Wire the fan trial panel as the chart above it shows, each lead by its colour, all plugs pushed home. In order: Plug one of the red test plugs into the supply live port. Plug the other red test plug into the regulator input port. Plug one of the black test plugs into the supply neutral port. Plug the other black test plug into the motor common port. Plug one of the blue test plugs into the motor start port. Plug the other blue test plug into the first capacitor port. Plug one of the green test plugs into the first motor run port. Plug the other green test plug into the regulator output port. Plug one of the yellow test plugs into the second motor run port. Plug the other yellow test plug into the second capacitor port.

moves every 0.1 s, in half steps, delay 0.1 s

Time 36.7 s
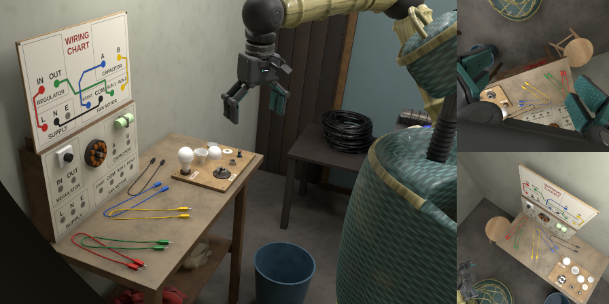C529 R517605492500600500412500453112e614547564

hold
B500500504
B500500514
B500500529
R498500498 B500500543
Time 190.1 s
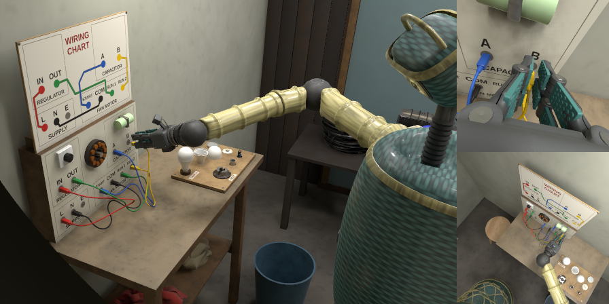C529 R430678597418536545548500588011e582643628

R489500504
R491500504
hold
hold
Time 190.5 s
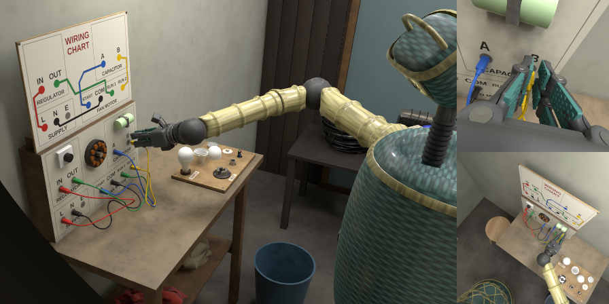C529 R429677597419537545548500588011e582643628

R498500500
R505500497
R505502493
R505504495
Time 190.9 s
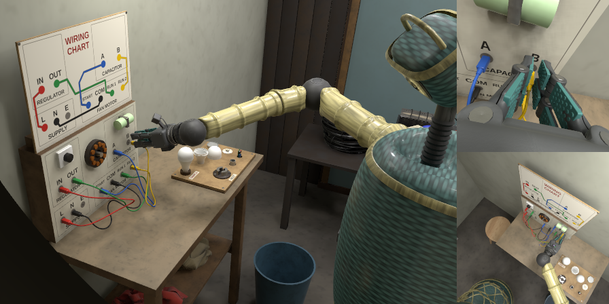C529 R430678597418536545548500588011e582643628

R496504499
R489502502
R489500504
R491498504
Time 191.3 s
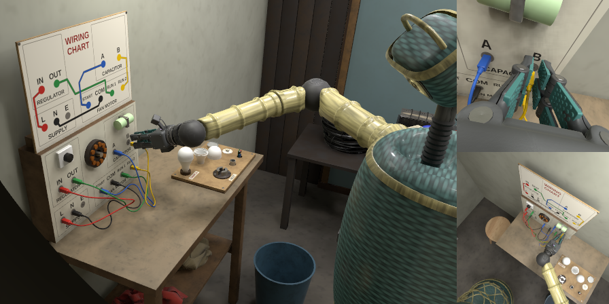C529 R429679597418537545548500588011e581643627

hold
hold
R498498500
R507498497
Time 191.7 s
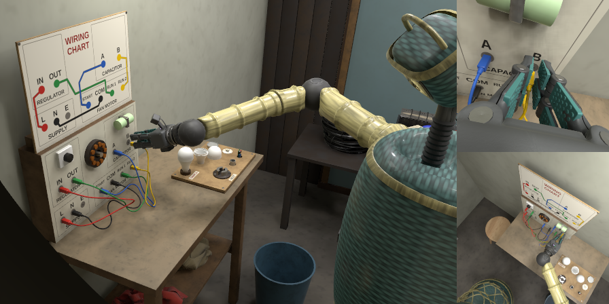C529 R429678597419537545548500588011e581643627

R510500500
R511500508
R500498510
R491498506
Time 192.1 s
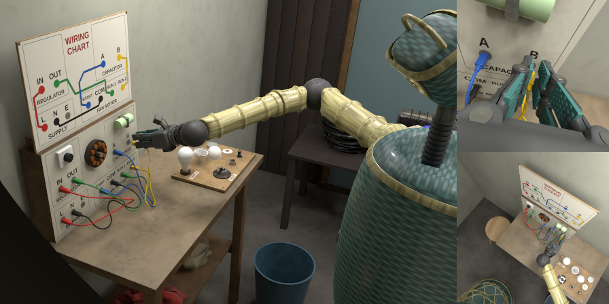C529 R431678598418536545548500588011e583643628

R489500502
R491500502
R491500504
hold
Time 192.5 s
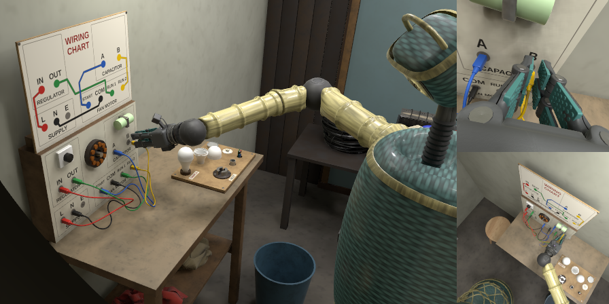C529 R430678598419537545548500588011e582643628

R491500502
hold
hold
R500500500
R507500497502498502500
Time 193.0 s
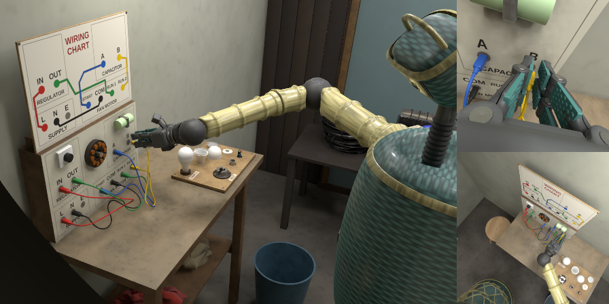C529 R429678598419537545548500588011e582643628

R507502495502494500500
R503500495500492500500
R499498494500494500500
hold
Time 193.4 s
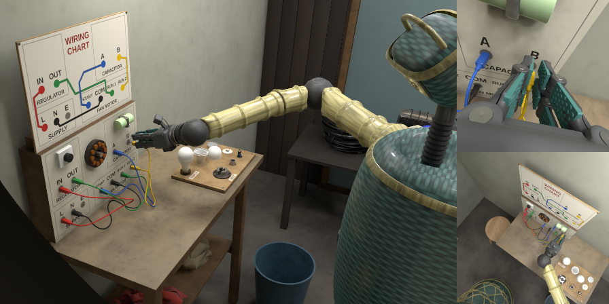C529 R430678597417536542545500589011e584643629

hold
hold
R496500501
R491500504e498508500
R491500504
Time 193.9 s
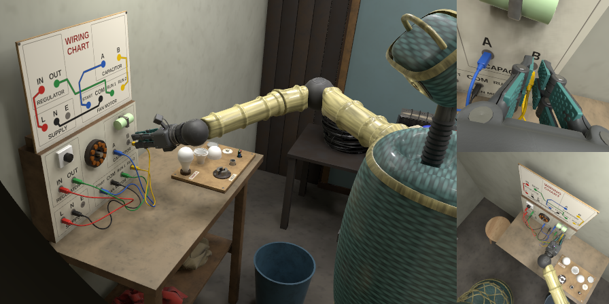C529 R430678597416536541544500590011e584643629

R493500503
R496498501
hold
hold
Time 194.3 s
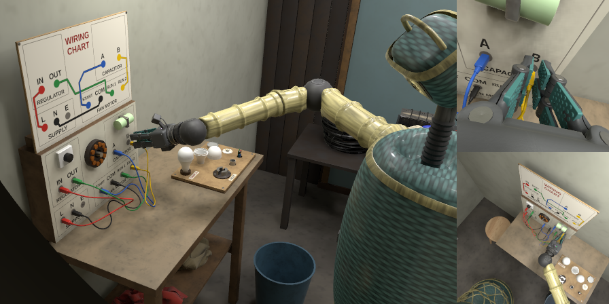C529 R429679598417537541544500590011e583644628

R491498502
R484500507
R480500508
R478500510
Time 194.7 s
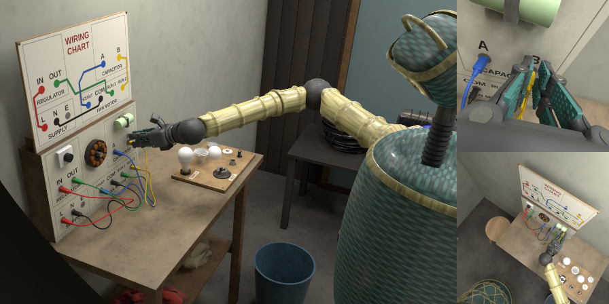C529 R427679599417537541544500590011e582644628

R476502509
R483502505
R487502504
R491502502501498504500
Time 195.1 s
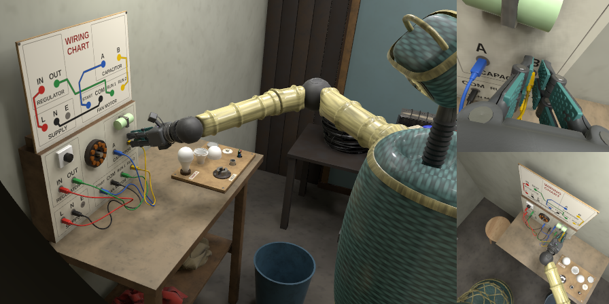C529 R426678599417538541544499590011e581643627

R498502498
R503502495
R503502495
R505502497
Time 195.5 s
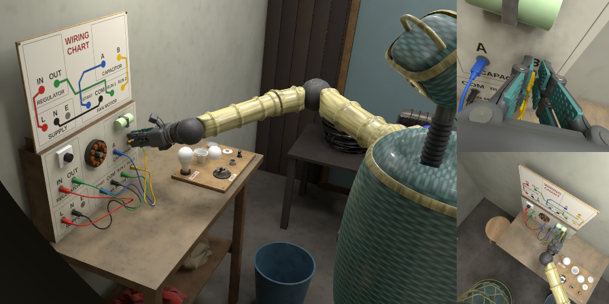C529 R426679599416536541544499590011e582644628

hold
hold
R503500495498500500515
hold
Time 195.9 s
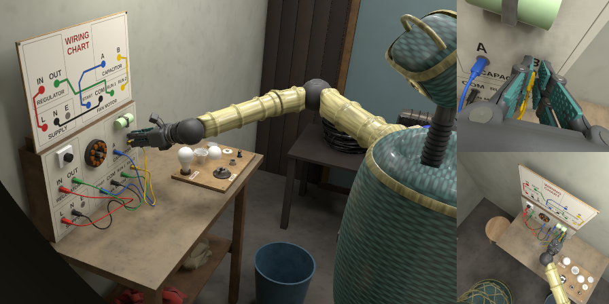C529 R426679599416536541544500590011e582644628

hold
hold
R513498494
R538490483
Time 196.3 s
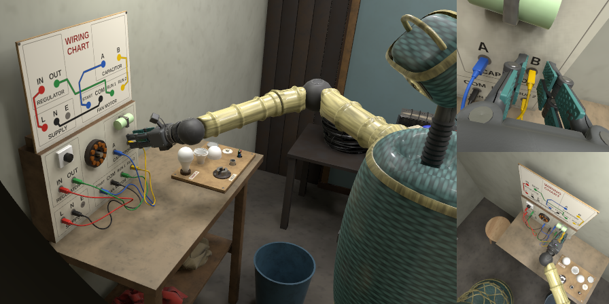C529 R427679599416536541544500590026e582644628

R564478464500498500500
R583468443500492498500
R587464430500488498540
R587464421500486500540e556486517
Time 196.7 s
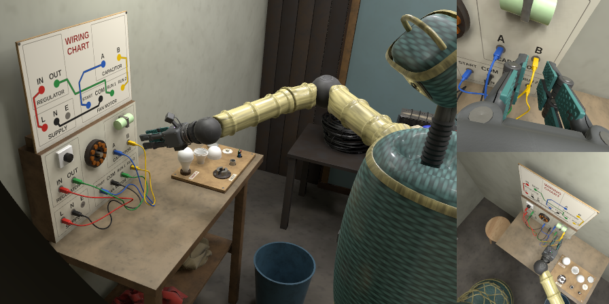C529 R442674589415537537540500592026e591641631

R581464418500482500540e552488514
R580464416498480498536e549482512
R568468426498482498500
R547476446500486498500
